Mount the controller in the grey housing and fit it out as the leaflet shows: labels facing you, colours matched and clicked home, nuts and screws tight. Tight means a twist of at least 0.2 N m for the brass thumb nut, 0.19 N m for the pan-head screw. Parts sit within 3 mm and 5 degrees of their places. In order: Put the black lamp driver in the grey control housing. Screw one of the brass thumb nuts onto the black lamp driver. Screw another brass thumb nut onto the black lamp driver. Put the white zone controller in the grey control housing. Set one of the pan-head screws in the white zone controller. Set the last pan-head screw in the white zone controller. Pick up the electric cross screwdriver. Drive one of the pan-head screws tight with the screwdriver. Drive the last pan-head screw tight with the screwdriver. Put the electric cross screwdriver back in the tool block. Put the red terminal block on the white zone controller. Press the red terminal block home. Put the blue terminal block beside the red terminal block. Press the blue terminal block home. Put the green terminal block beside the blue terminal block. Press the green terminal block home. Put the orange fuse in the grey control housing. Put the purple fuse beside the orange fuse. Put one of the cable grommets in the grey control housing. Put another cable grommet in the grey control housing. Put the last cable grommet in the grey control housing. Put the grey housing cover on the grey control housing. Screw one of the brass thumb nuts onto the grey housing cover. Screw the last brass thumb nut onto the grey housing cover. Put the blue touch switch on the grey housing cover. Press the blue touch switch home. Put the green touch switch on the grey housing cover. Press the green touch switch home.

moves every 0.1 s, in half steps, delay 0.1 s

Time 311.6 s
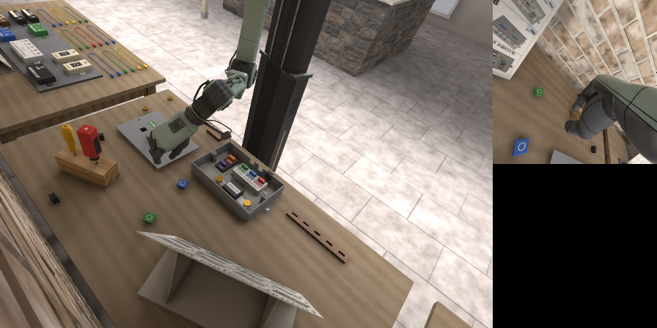C545 R457663402475595519425493435013t520533649i520579650m508552589r487549580e513633494

R405474467506500509500
R403474467506500507500
R403474467506502507500
R403474467504500507500
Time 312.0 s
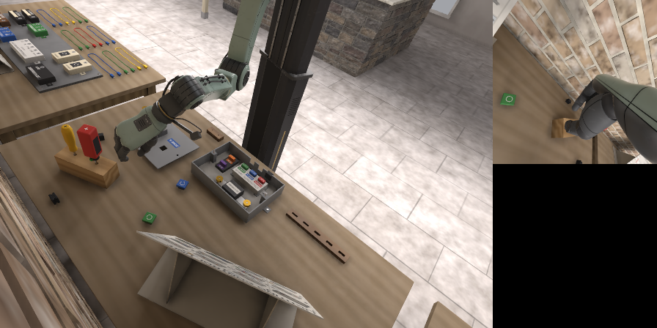C545 R436657395471592524425493434013t520533649i520579650m508552589r487549580e504628481

R403474467506500507500
R403474467506500507500
R405474467506500507500
R405474467506500507500
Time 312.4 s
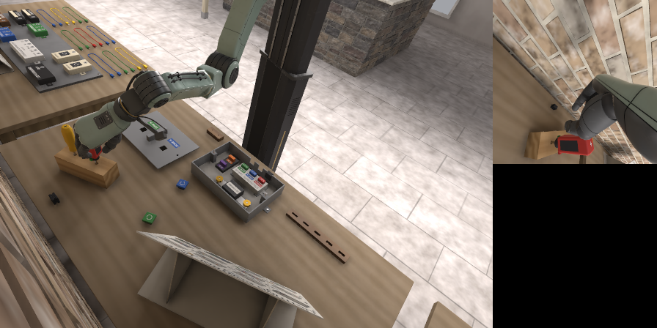C545 R414651389467590529425493435013t520533649i520579650m508552589r487549580e493619469

R403474467504500507500
R405474467504498507500
R414476469504498507500
R427480474504500507500
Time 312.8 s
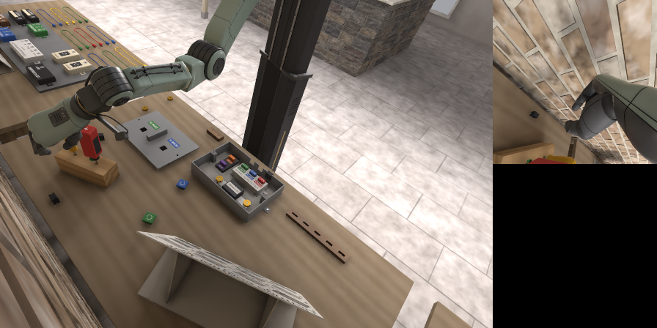C545 R392646382463587534425493435013t520533649i520579650m508552589r487549580e480606458

R449486480
R473492489500498502500
hold
hold
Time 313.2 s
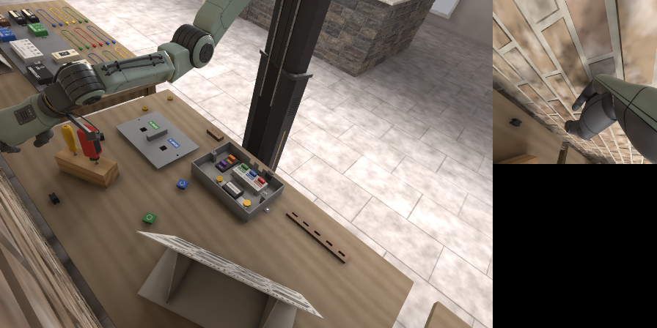C545 R380643379461585536425493434013t520533649i520579650m508552589r487549580e472595452

hold
hold
hold
R500500498
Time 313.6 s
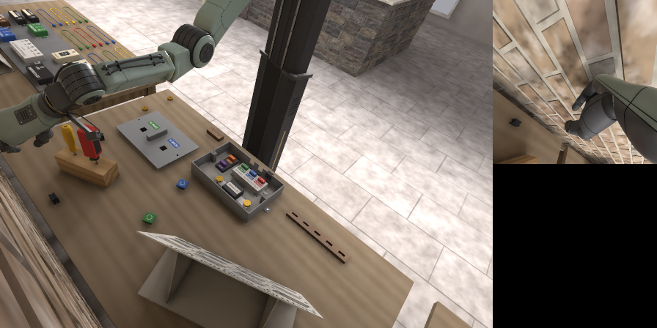C545 R380643379460585535425493434013t520533649i520579650m508552589r487549580e473596452

R500500498
hold
hold
hold
R500506500e500506500
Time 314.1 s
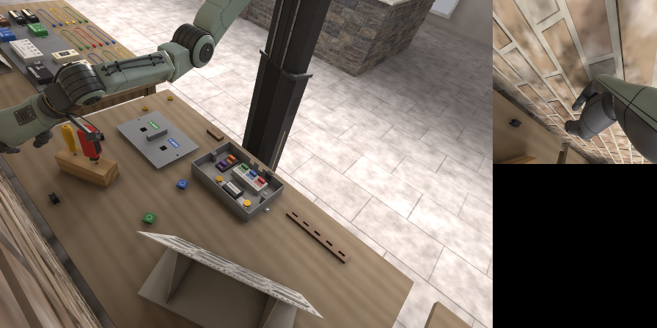C545 R380643378460585535425493434013t520533649i520579650m508552589r487549580e472595452

R500516500e500518500
R500528500e500528500
R500536500e500536500
R500546500e500540500
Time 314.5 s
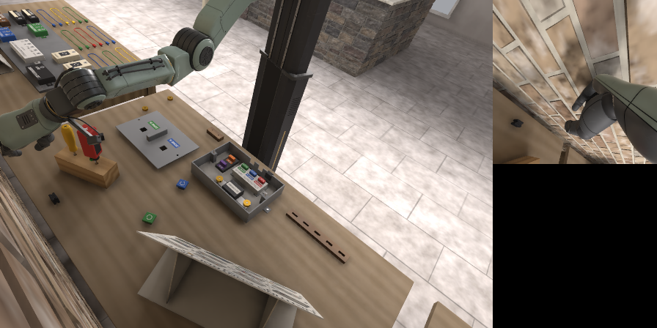C545 R380646378460585535425493434013t520533649i520579650m508552589r487549580e472599452

R500552500e500542500
R500548500e500542500
R500542500e500542500
R500540500e500542500
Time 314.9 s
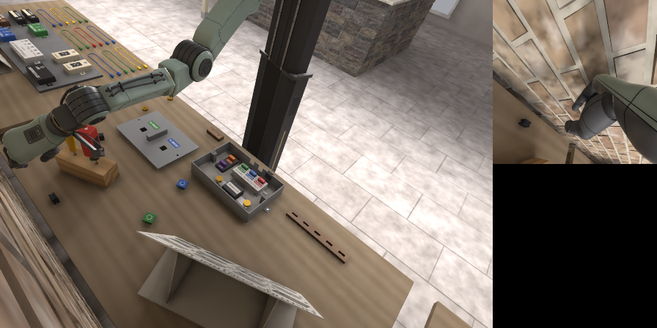C545 R380657378460585535425493434013t520533649i520579650m508552589r487549580e472608452

R500540500e500542500
R500540500e500542500
R500540500e500542500
R500542502e500542500
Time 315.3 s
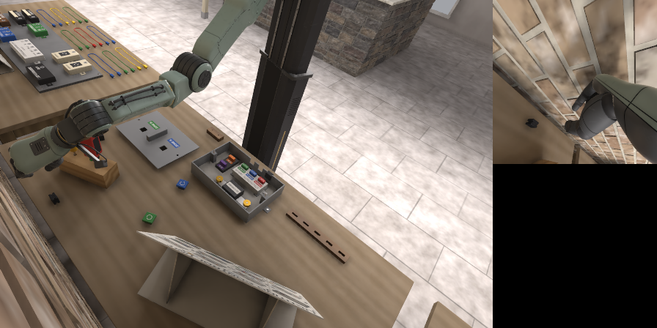C545 R380666378460585535425493434013t520533649i520579650m508552589r487549580e472617451

R500542502e500540500
R500538500e500538500
R500536500e500540500
R500536500e500540500
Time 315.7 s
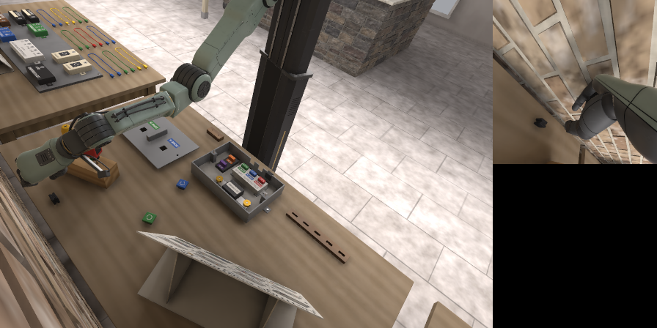C545 R380676378460585535425493434013t520533649i520579650m508552589r487549580e472626452

R500540500e500540500
R500540500e500540500
R500540500e500540500
R500538500e500540500
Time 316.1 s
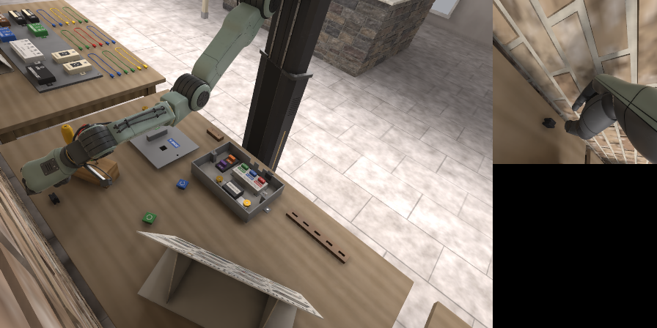C545 R380684378460585535425493434013t520533649i520579650m508552589r487549580e472635452

R500534500e500540500
R500526500e500540500
R500516500e500526500
hold
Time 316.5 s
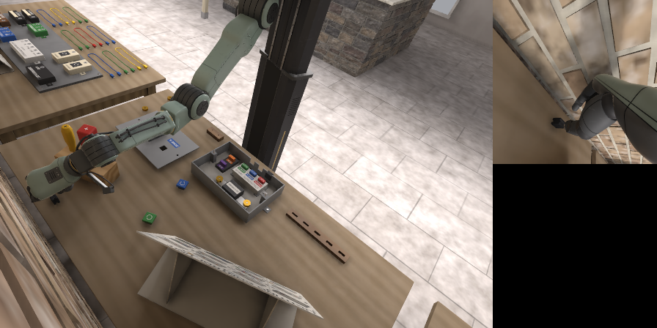C545 R380692378460585535425493434013t520533649i520579650m508552589r487549580e472644452

hold
hold
hold
Rt500499500i500501500
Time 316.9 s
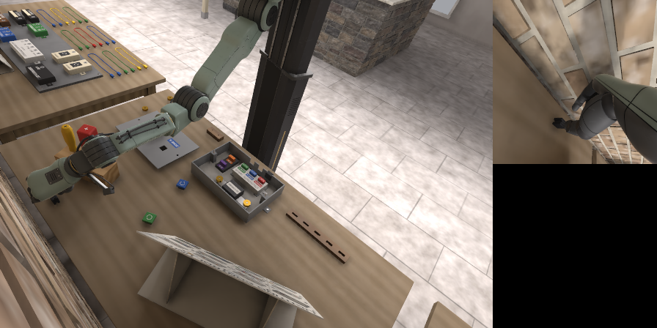C545 R380692378460585535425493434013t520533649i520579650m508552589r487549580e472645452

R500502502
Ri500501500
hold
hold
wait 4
